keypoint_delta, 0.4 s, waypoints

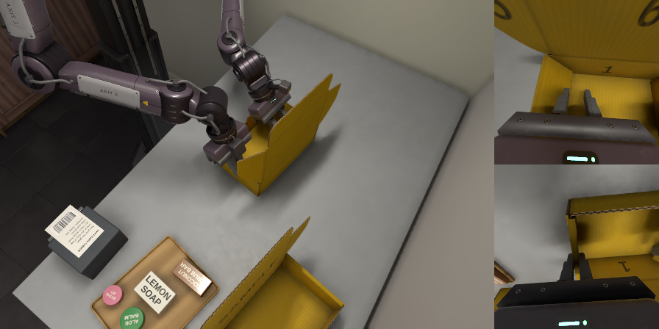R -13 771 426, 27 93 -23, 66 -1 75, 9. L 114 783 557, 49 80 -35, -65 7 -75, 28. Base. Camera 834, 1 87 50, 100 -1 0

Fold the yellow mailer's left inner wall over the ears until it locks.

R500503501503501505497501498 L509511515509490490515487497 B500500500
